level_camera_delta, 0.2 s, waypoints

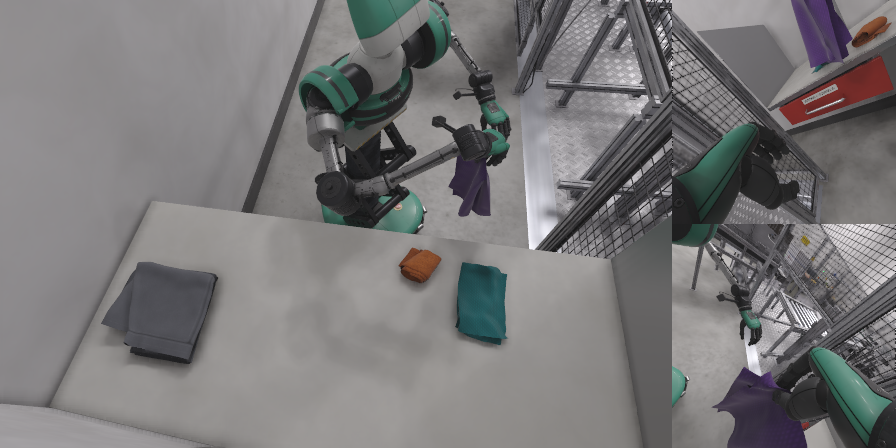R 331 830 660, 11 99 10, 74 -14 65, 0, tips 18 39 124, 20 54 126, 7 52 125, -12 48 122, -27 49 109. L 479 1086 939, 11 93 -35, -30 37 88, 40, tips 15 -20 124, 21 -75 126, 4 -75 126, -13 -75 122, -28 -77 109. Base. Camera 1950, -7 87 49, 100 8 0

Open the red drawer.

R500501500500500500501t502536480i499476488m499489494r500500500l500500500 L500519501500500500499t500499500i500500500m500500500r500500500l500500500 B500500501
